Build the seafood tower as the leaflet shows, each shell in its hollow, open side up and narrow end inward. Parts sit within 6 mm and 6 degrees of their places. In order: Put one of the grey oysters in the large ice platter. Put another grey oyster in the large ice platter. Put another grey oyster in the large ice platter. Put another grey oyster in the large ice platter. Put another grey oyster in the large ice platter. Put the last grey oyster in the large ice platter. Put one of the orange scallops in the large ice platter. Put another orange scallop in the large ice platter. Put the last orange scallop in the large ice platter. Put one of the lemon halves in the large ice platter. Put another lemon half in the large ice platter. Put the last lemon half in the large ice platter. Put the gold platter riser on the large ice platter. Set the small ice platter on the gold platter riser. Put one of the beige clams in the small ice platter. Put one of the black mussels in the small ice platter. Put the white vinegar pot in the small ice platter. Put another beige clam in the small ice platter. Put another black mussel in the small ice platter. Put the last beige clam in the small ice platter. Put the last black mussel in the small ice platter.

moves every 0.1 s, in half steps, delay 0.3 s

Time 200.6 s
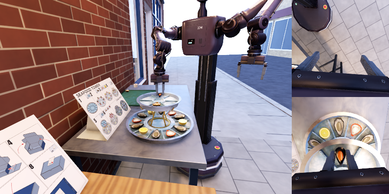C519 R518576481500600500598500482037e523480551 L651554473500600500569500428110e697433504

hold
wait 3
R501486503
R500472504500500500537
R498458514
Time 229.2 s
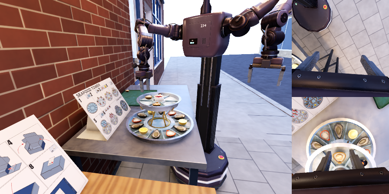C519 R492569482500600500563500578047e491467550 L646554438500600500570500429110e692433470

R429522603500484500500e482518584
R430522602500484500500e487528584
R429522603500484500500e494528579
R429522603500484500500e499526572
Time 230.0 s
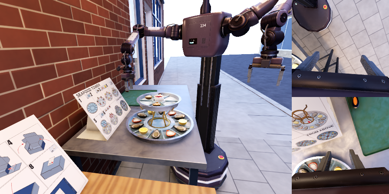C519 R460579526501600499542500591047e485474587 L646554439500600500570500429110e692433469

R437528592500486500500
R451548570500488500500
R470568545499492502500e496540489
R485572522
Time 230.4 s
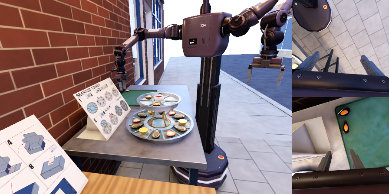C519 R443586550501600500530500595047e487478596 L646554439500600500570500429110e692433470

R497564507
R503544499
R504526500
R502510501500500500500
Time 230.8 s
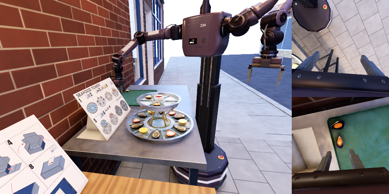C519 R440601554501600500527500596047e487486593 L646554439500600500570500429110e692433469

R502502501
hold
hold
hold
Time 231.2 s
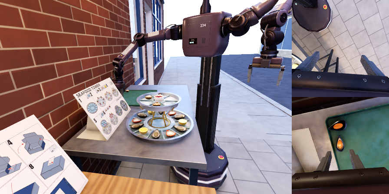C519 R440604554501600500527500596047e486488591 L646554439500600500570500429110e692433469

hold
hold
R503496499
hold
R503498499
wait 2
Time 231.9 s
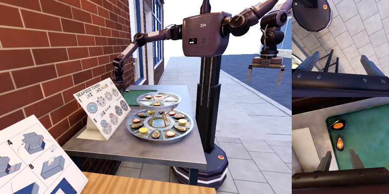C519 R440603554501600500527500596047e486488591 L646554439500600500570500429110e692433469

R502510501
R499526502502502501500
R499542502502504501500
R498552499
R500542500499502502500
R500526500
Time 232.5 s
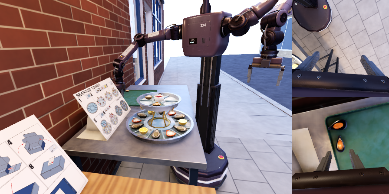C519 R440608554500600500528499596047e486491588 L646554439500600500570500429110e692433469

R502510501
hold
hold
R501498503500500500475
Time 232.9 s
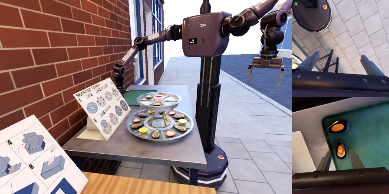C519 R439616554500600500530500596047e487496584 L646554439500600500570500429110e692433469

hold
hold
R502498501
hold
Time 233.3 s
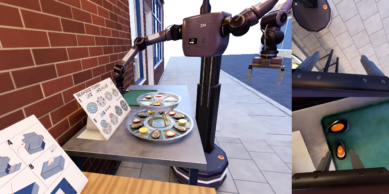C519 R439616554500600500530500595047e487496584 L646554439500600500570500429110e692433469

hold
hold
hold
hold
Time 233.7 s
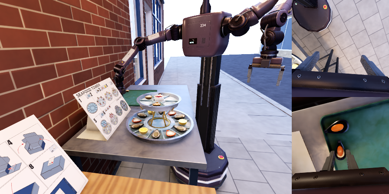C519 R439616554500600500530500595027e487496584 L646554439500600500570500429110e692433469

R502490501
R502480501
R502466501
R502454501
R502452501
R502458501
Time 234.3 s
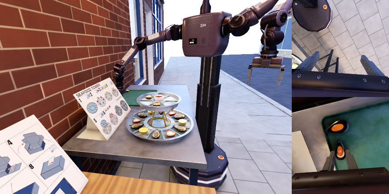C519 R439613554500600500530500596027e487493587 L646554439500600500570500429110e692433469

R502470501
R501482503
R502490501
hold
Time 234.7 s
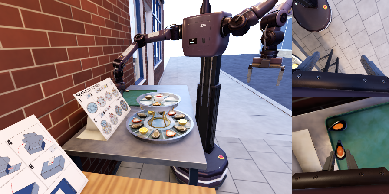C519 R439604554500600500530500595027e486488591 L646554439500600500570500429110e692433469

hold
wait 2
R502488501
R503472499
R504448497e500472513
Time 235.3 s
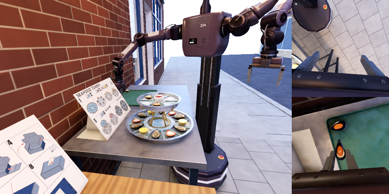C519 R439602554500600500530500595027e487488591 L646554439500600500570500429110e692433469

R511430490e502464519
R527428471500502500500e504466515
R544436450500506500500
R562450430500508500500
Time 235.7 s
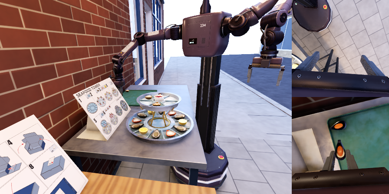C519 R440594553500600500530500596027e487482596 L646554439500600500570500429110e692433470

R573464415501508498500
R576470410501508498500
R576470410500510500500
R577470413500510500500e493492446
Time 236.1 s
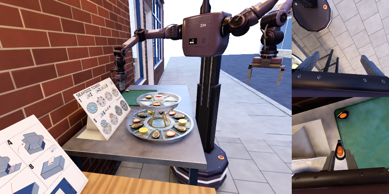C519 R453581538500600500535500594027e487478595 L646554439500600500570500429110e692433469

R577472413500508500500e492490438
R577470413500508500500e494494433
R577470413500510500500e498494424
R577470413499510497500e503478419
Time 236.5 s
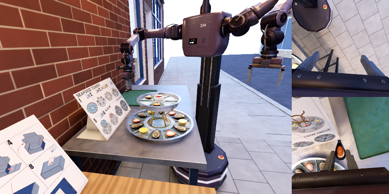C519 R467575520499600500541500591027e485477584 L646554439500600500570500429110e692433469

R575470412499510497500e510472409
R575472412500508500500e517466408
R577474413499508502500e524474407
R577476413500510500500e533478403
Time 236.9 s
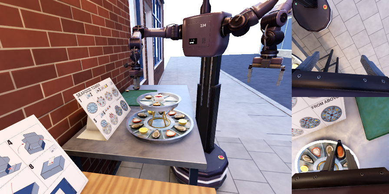C519 R486568498500600501548499588027e486472567 L646554439500600500570500429110e692433469

R575480412498510499500e541478404
R575488412498510499500
R577494413498508499500
R577496413500508500500
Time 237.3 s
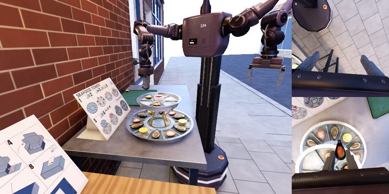C519 R501564480500600501553500584027e493467546 L646554439500600500570500429110e692433470

R576498414500510500500e574504409
R569500420498508499500e578498420
R559504431497506501500e574510433
R542522454497506501500e559526450
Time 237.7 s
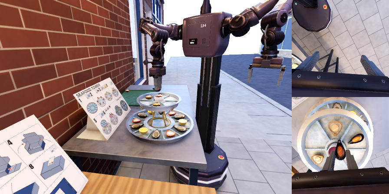C519 R518563460500600501559499580027e506468525 L646554438500600500570500429110e692433470

R525538474e545532466
R509546491
R499548502
R498538504500500500500
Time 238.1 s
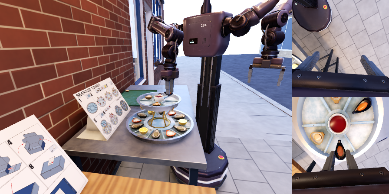C519 R530566446500600501563500577027e519472515 L646554438500600500570500429110e692433470

R500524504500500500510
R503510504500500500508
hold
hold
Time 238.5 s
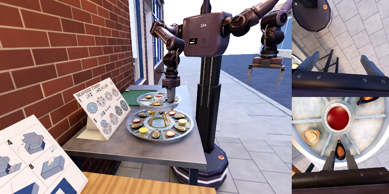C519 R530576445500600500563500577027e520478513 L646554439500600500570500429110e692433470

hold
hold
hold
hold
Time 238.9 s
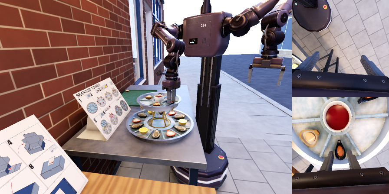C519 R531577445500600500563500577035e521478513 L646554438500600500570500429110e692433470

hold
R500498504
R499498506
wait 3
R500486504
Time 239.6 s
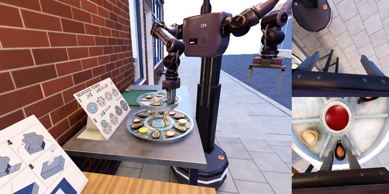C519 R531576445500600500563500577035e520478513 L646554439500600500570500429110e692433470

R499472506499502502523
R496456514499504502500
R491450524498506499500
R480462546498514499500
R470484572501524498500
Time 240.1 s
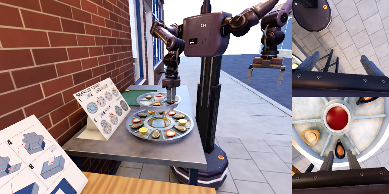C519 R530571446499600500565500576036e518474515 L646554438500600500570500429110e692433470

R461496592501532498500e433488566
R455500609500538500500e430484582
R454502615500540500500e435490591
R454504615500540500500
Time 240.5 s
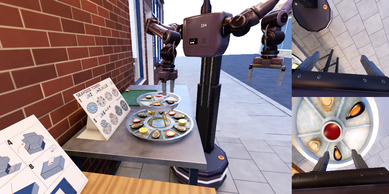C519 R525566457500600499574500567058e504470527 L646554438500600500570500429110e692433470

R454508615501540498500
R454514615503540499500
R452522615502540501500
R453526613500538500500e477512609
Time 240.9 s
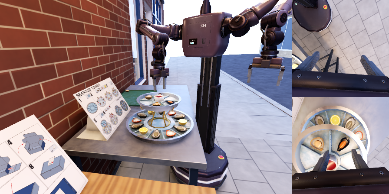C519 R515567482499600499591501541058e490470550 L646554439500600500570500429110e692433470

R455528614501538498500e487508607
R455526614500538500500e496522615
R453526613500540500500
R452526615500540500500
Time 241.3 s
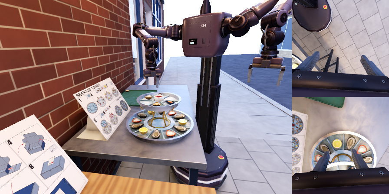C519 R503573510500600500600500508058e485472575 L646554439500600500570500429110e692433470

R453526613500538500500
R453526613502538501500
R453526613502540501500
R456526612500540500500
